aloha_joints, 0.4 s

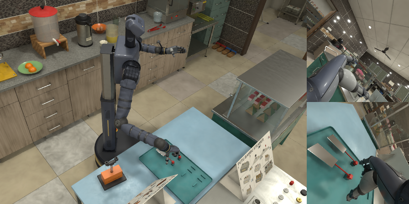R joints -13 33 37 87 -113 70 95, 392 -559 854, 22 -25 -94, 75 67 0, 71, tips 15 -12 123, 16 106 124, 6 44 75, -10 40 66, -21 39 59. L joints -32 53 17 120 23 19 109, 463 314 1170, 50 -86 8, -80 -50 -33, 96, tips 15 12 123, 21 -106 124, 4 -106 125, -13 -107 122, -28 -104 102. Torso joints 795. Base. Camera 115 -1612 2308, 7 74 -67, 100 -1 9
[-0.563, 0.923, 0.302, 2.097, 0.399, 0.326, 1.904, 1.00, 0.015, 0.012, 0.123, 0.021, -0.106, 0.124, 0.004, -0.106, 0.125, -0.013, -0.107, 0.122, -0.028, -0.104, 0.102, -0.233, 0.575, 0.648, 1.526, -1.976, 1.214, 1.657, 0.74, 0.015, -0.012, 0.123, 0.016, 0.106, 0.124, 0.006, 0.044, 0.075, -0.010, 0.040, 0.066, -0.021, 0.039, 0.059, 0.795, 0.000, 0.000, 0.000]

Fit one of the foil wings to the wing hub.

[-0.563, 0.923, 0.301, 2.097, 0.399, 0.326, 1.904, 1.00, 0.015, 0.012, 0.123, 0.021, -0.106, 0.124, 0.004, -0.106, 0.125, -0.013, -0.107, 0.122, -0.028, -0.104, 0.102, -0.219, 0.571, 0.630, 1.486, -1.972, 1.196, 1.620, 0.52, 0.015, 0.003, 0.124, 0.015, 0.091, 0.126, 0.006, 0.044, 0.074, -0.010, 0.040, 0.066, -0.021, 0.039, 0.059, 0.795, 0.000, 0.000, 0.000]
